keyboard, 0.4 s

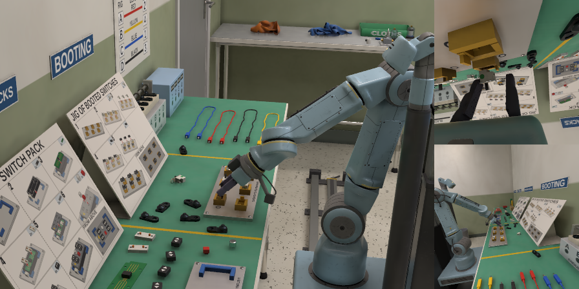R 28 672 1428, -70 71 9, -16 -4 -99, 43. Base. Camera 730, 1 36 93, 100 -2 0

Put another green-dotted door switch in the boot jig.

> a1 f4 s1 x9
